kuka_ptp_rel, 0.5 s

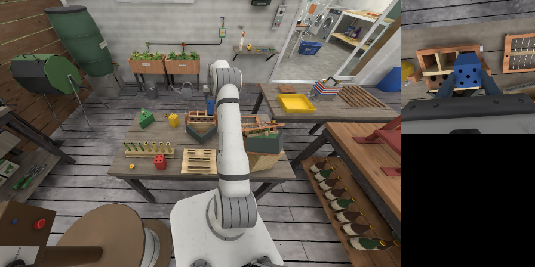R joints 15 53 61 0 66 4, 732 -176 207, 0 0 -100, -32 -95 0, 51. Torso joints 562. Base. Head -17 50. Camera -2 127 789, 62 -19 -76, -29 -96 0

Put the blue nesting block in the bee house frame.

PTP_REL {A1 -0.21, A2 0.79, A3 0.61, A4 -0.56, A5 -1.36, A6 0.46}
GRIP(41.7)
